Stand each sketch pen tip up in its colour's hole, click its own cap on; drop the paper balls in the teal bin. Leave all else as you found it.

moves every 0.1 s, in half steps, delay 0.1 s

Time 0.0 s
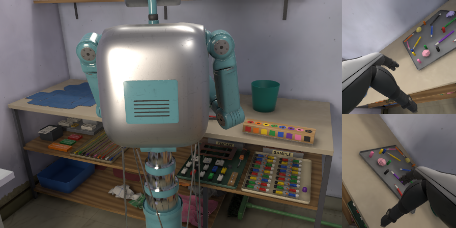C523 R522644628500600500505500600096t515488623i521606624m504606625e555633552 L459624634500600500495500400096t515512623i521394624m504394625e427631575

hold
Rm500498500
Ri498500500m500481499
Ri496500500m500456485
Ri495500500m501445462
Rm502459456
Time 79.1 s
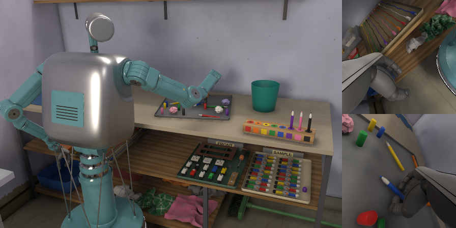C523 R537678706505600505432500573011t518528607i518565608m506543574e518638628 L330749658490597476462474411046t515484624i521423625m504423625e298640611

Rt500505500i500495500
Ri500495500
Rt500503500i501495500
Rt500502500i501495500
Rt500502500i501495500
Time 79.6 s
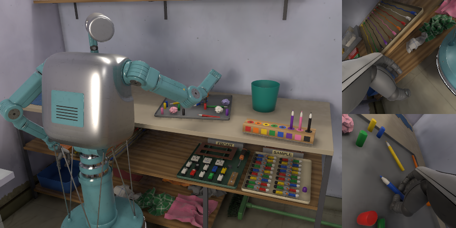C523 R537678706505600505432500573004t518533607i518560608m506543574e518638628 L330749658490597476462474411046t515484624i521423625m504423625e298640611

Rt500502500i500499500
Rt500503497i500496497m500500499
Rt501508494i502491494m500500497
Rt502512492i503487492
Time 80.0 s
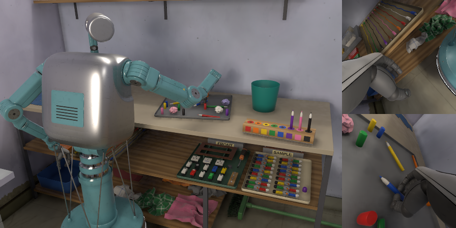C523 R537678706506600505432500573001t518534607i519557608m506543574e518638628 L330749658490597476462474411046t515484624i521423625m504423625e298640611

Ri502488493m500500497
Rt501513494i502487493m500500497
Rm500500497
Rm500500497
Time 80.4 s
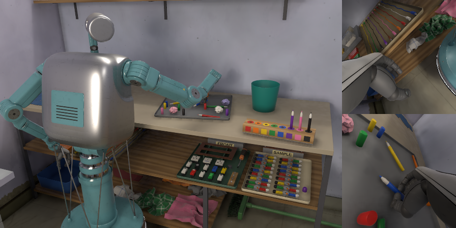C523 R537678706505600505432500573000t519535605i520556607m506543570e518638628 L330749658490597476462474411046t515484624i521423625m504423625e298640611

Rm500500497
R500496500
R501476496499502502500i501487491m500500497
R503454491497506503500
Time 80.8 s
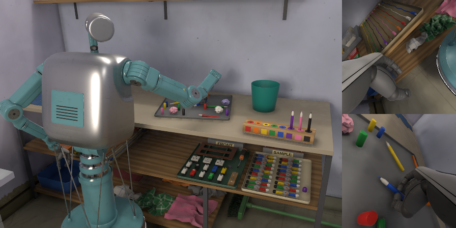C523 R537678706505600505432500573000t518535606i520556608m506543566e518638628 L330749658490597476462474411046t515484624i521423625m504423625e298640611

R508446477494514506500
R511450461490524509500i501487491m500501498
R515460448489532513500
R518470441490534516500
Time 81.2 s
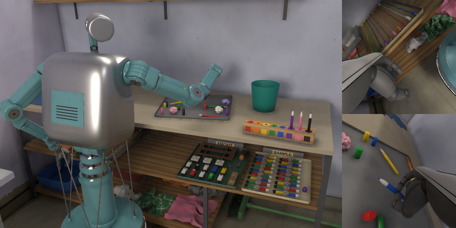C523 R538668701501600500440500580000t518535605i520556608m506544564e521636624 L330749658490597476462474411046t515484624i521423625m504423625e298640611

R520478439490532516500
R520482439490532516500
R520484441492534516500
R520484441494534517500
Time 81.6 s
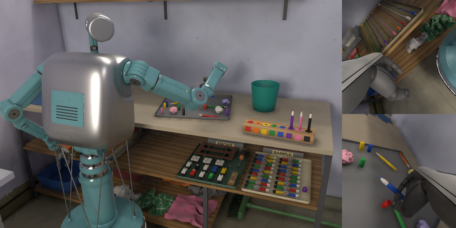C523 R542662686488599494464501593000t518535606i519556608m506544563e524637609 L330749658490597476462475411046t515484624i521423625m504423625e298640611

R521486444496532518500
R523488444496532518500
R523488444496534518500
R522488446496534518500
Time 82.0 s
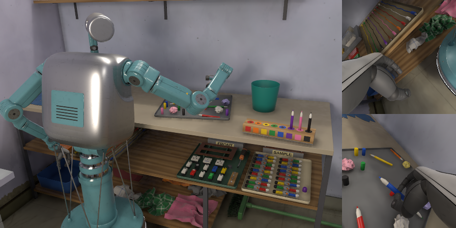C523 R546659675475597496486500599000t518535606i519556608m506544563e524637600 L330749658490597476462475411046t515484624i521423625m504423625e298640611

R524490447498532518500
R526492448500532519500e489510463
R526492448501534517500
R525490449503534518500
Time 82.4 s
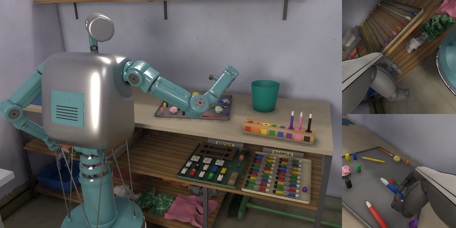C523 R550656664462592503511501599000t518535606i519556608m506544563e523638590 L330749658490597476462475411046t515484624i521423625m504423625e298640611

R527490450503532516500
R529492451503532516500
R529494451505532516500
R529492451507534517500
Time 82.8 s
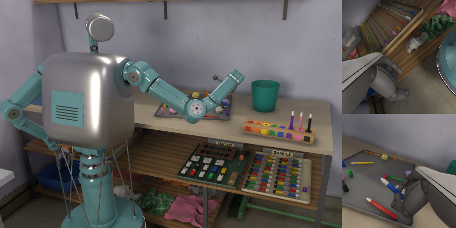C523 R556654653453587516535501594000t518535606i519556608m506544563e519640583 L330749658490597476462475411046t515484624i521423625m504423625e298640611

R530492453507534517500
R532492456508532515500
R532494456508532513500
R534494456510534514500
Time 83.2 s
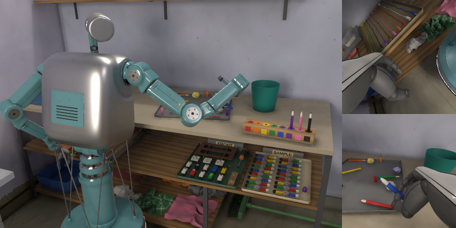C523 R562652643449579534557502582000t518535606i519556608m506544563e516643578 L330749658490597476462475411046t515484624i521423625m504423625e298640611

R534494456511534512500
R534494456513532513500
R535492459513532511500
R536494461513534511500
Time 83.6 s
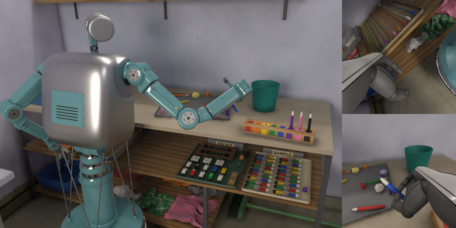C523 R570650635452570553576502566000t518535606i519556608m506544563e512646575 L330749658490597476462475411046t515484624i521423625m504423625e298640611

R536494461513534511500t501512494i503486490m500501500
R536494461514534509500
R536494461515532507500
R538494462516532508500
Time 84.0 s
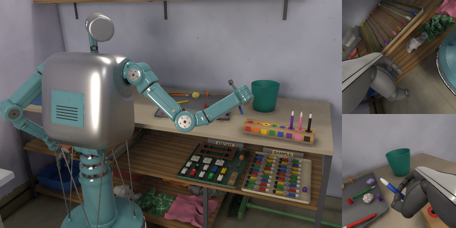C523 R578648627463560571589502545000t518535606i519556608m506545563e509648574 L330749658490597476462475411046t515484624i521423625m504423625e298640611

R539494465517534506500
R539494465516534503500
R537496464516534503500
R539496465518534504500
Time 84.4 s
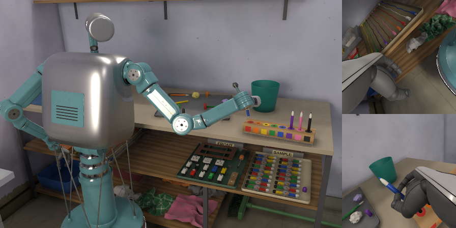C523 R587646619480549585598502522000t518535606i519556608m506545563e507651575 L330749658490597476462475411046t515484624i521423625m504423625e298640611

R541494467518534502500
R542494468517534499500
R542496468517534499500
R544498468517534499500
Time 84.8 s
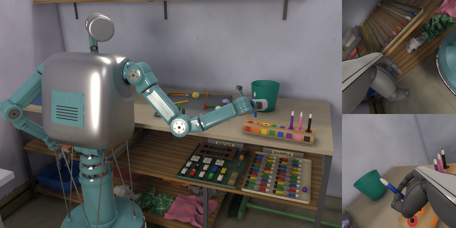C523 R597645612502537593600503497000t518535606i519556608m506545563e505654577 L330749658490597476462474411046t515484624i521423625m504423625e298640611

R545496467518534497500
R547496467516534495500
R549498468516534495500
R551498468516534495500
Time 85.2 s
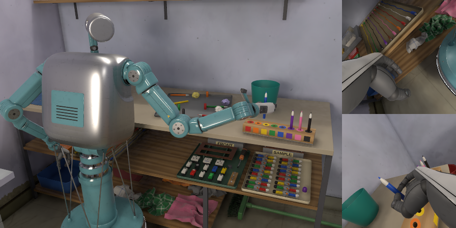C523 R607643604526525593596503472000t518535606i519556608m506545563e505656581 L330749658490597476462475411046t515484624i521423625m504423625e298640611

R551498468515534492500t502512495
R551502468515532492500
R546510471513530492500
R540514475511526493500
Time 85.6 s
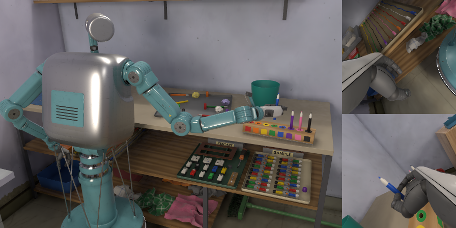C523 R619643597549512586587503450000t518535606i519555608m506545563e507655587 L330749658490597476462474411046t515484624i521423625m504423625e298640611

R527524484508518496500
R513530492503512497500
R505522497
hold
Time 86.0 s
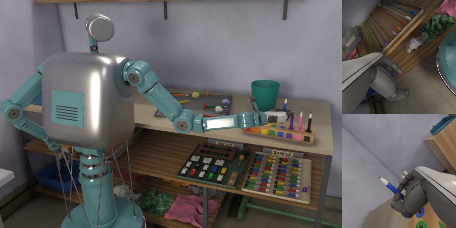C523 R626648593561505579579503438000t518535606i519555608m506545563e509655592 L330749658490597476462474411046t515484624i521423625m504423625e298640611

hold
hold
R500504500501500498500
R498508499501500496500
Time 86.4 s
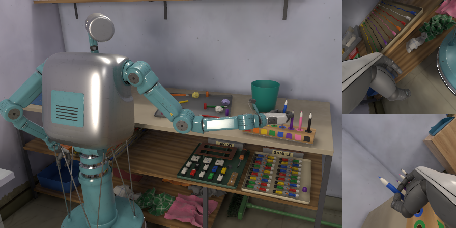C523 R626648593562505579579503438000t518535606i519555608m506545563e509655592 L330749658490597476462474411046t515484624i521423625m504423625e298640611

R498510499501500496500
R500508500
R500506500
R500506500
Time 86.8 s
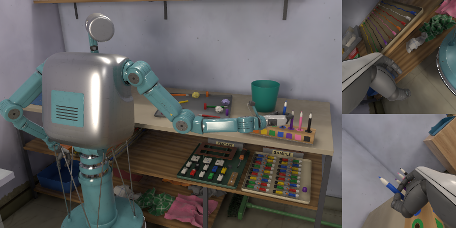C523 R626650593562503579579502438000t518535606i519555608m506545563e509655592 L330749658490597476462474411046t515484624i521423625m504423625e298640611

R500506500
R500506500
R500506500
R500510500
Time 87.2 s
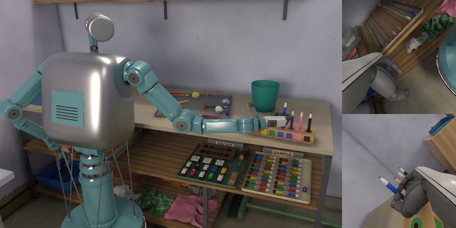C523 R626651593562503579579502438000t519535606i519555608m506545563e509655592 L330749658490597476462475411046t515484624i521423625m504423625e298640611

R500500500
hold
hold
hold
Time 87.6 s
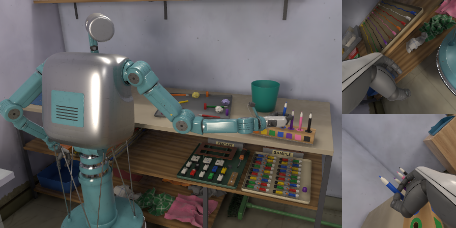C523 R626651593562503579579502438000t519535606i519555608m506545563e509655592 L330749658490597476462474411046t515484624i521423625m504423625e298640611

hold
hold
R500496500
R500490500
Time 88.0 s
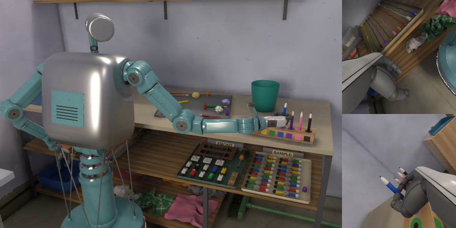C523 R626651593562503579579502438000t519535606i519555608m506545563e508655592 L330749658490597476462474411046t515484624i521423625m504423625e298640611

R500490500
R500492500
hold
R500498500
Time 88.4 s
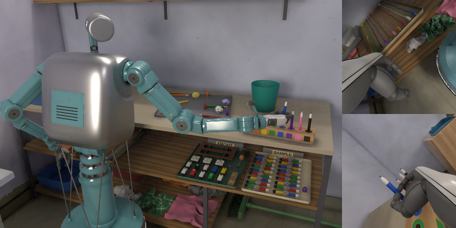C523 R626649593562503579579502438000t519535606i519555608m506545563e508655592 L330749658490597476462474411046t515484624i521423625m504423625e298640611

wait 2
R500500500499500497500
R500502500494500492500
R500504500495500490500
R500506500497500495500
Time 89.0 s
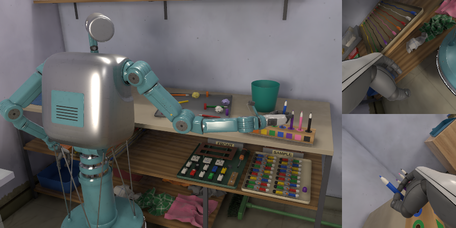C523 R626649593562503579579498438000t519535606i519555608m506545563e509655592 L330749658490597476462474411046t515484624i521423625m504423625e298640611

R500506500
R500506500
R500506500
R500508500
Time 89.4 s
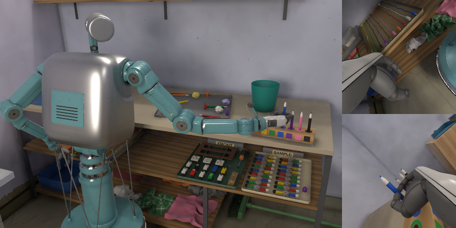C523 R626651593562502579579496438000t519535606i519555608m506545563e509655592 L330749658490597476462474411046t515484624i521423625m504423625e298640611

R500508500
R502508501
R500500500
hold
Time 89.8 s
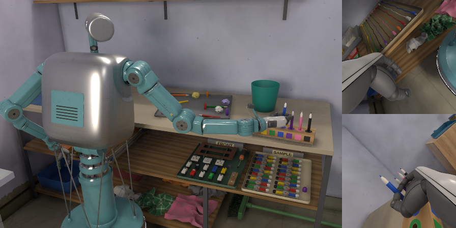C523 R626651593562502578578496438000t520535606i519555608m506545563e509655592 L330749658490597476462475411046t515484624i521423625m504423625e298640611

Rt499511495
hold
hold
hold
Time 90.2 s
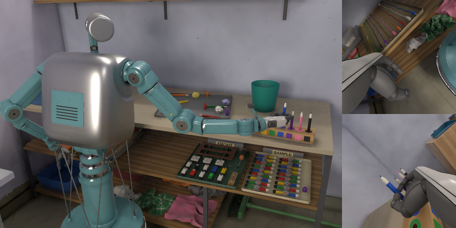C523 R626651593562502579579496438000t519535606i519555608m506545563e509655592 L330749658490597476462475411046t515484624i521423625m504423625e298640611

R502496501
R502492501
R500488500
R500490500
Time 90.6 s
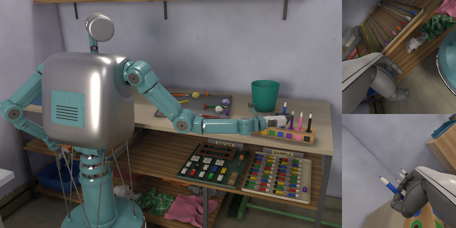C523 R626650593562502579579496438000t519535606i519555608m506545563e509655592 L330749658490597476462474411046t515484624i521423625m504423625e298640611

hold
R500498500
hold
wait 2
R498502499501500496500
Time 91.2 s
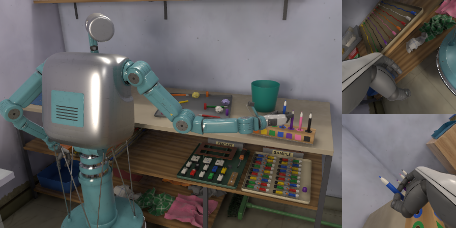C523 R626649593562502579579496438000t518535606i519555608m506545563e509655592 L330749658490597476462474411046t515484624i521423625m504423625e298640611

R496504499504500493500
R496506501
R497506501
R500506500
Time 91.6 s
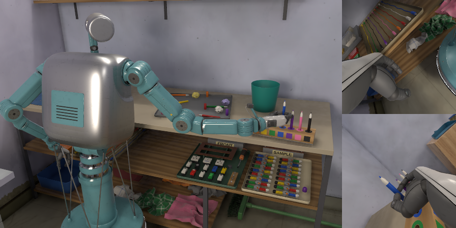C523 R625650593562499579578495438000t518535606i519555608m506545563e509655593 L330749658490597476462474411046t515484624i521423625m504423625e298640611

R500508500
R500508500
R500508500
R500506500
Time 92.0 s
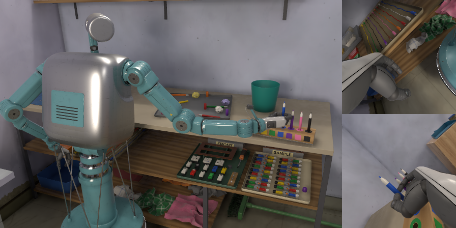C523 R625651593562499579578495438000t518535606i519555608m506545563e509655593 L330749658490597476462474411046t515484624i521423625m504423625e298640611

R500506500
hold
hold
hold
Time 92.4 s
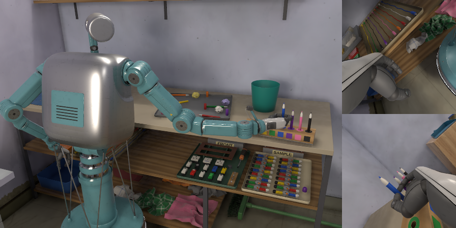C523 R625652593562499579578495438000t518535606i519555608m506545563e509655594 L330749658490597476462474411046t515484624i521423625m504423625e298640611

R500506500
R500514500
R500518500
R500520500t501509496i502489492
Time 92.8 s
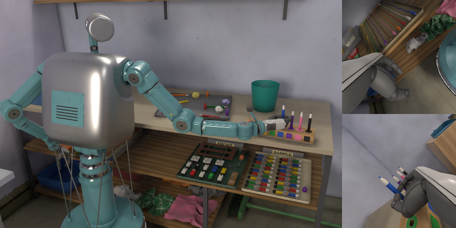C523 R625654593562499578578495438000t518535606i519555608m506545563e509655594 L330749658490597476462474411046t515484624i521423625m504423625e298640611

R500516500t500503499i500496498
R500510500t500499500i500501500
R500504500t500499500
Rt500498500i500502500
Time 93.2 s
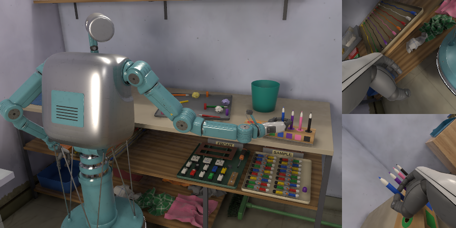C523 R625657593562499579578495438002t518534607i519556608m506545563e509655594 L330749658490597476462474411046t515484624i521423625m504423625e298640611

Rt500497500i500502500
Rt500497500i500503500
Ri500504500m500499502
Rt500501500m500499505
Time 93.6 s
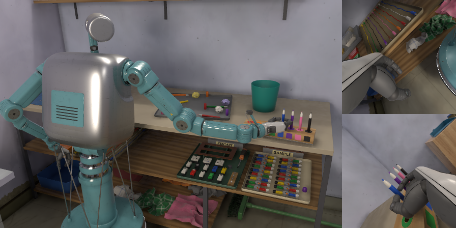C523 R625657593562499579578495438007t518531607i519559608m506545563e509655594 L330749658490597476462474411046t515484624i521423625m504423625e298640611

Ri499502500m500500506
Rm500500506
Rm500500506
Rm500499505
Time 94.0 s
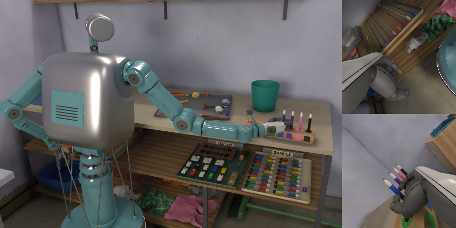C523 R625657593562499579578495438007t518532607i518562608m506544570e509655594 L330749658490597476462474411046t515484624i521423625m504423625e298640611

Rm500500502
R492498493t500496500i500503500m500500502
R479492480
R464486482497498501500
